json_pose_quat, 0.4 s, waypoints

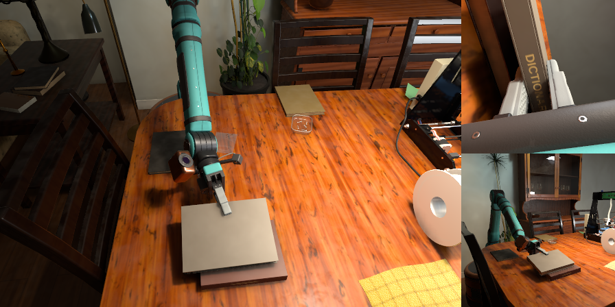R 965 94 66, 95 25 -20, 21 -1 98, 22. Camera 1381 57 680, -71 8 -69, 11 99 0
{"arm": {"position": [0.965, 0.094, 0.066], "rotation": [0.372, 0.492, 0.599, 0.511], "gripper": 0.022}}

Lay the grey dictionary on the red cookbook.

{"arm": {"position": [0.965, 0.095, 0.066], "rotation": [0.373, 0.491, 0.599, 0.511], "gripper": 0.062}}
